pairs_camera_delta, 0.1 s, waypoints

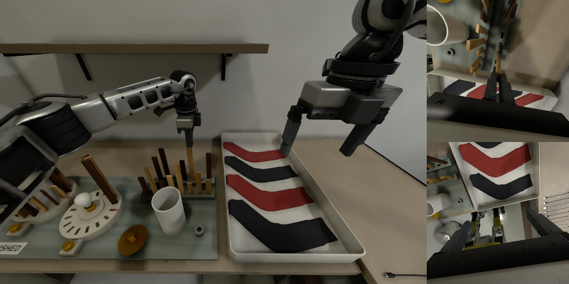R 203 13 280, 0 82 58, 100 1 -2, 110. L -86 3 523, 0 82 58, 0 -58 82, 7. Base. Camera 548, 0 -82 -58

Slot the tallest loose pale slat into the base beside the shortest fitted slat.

R: position x=+0 y=+0 z=+0 | L: position x=-2 y=+0 z=-12 rotation rx=-0.1 ry=+0.2 rz=+0.1 grip=-7 | base forward=+0 left=+0 turn_left=+0.0
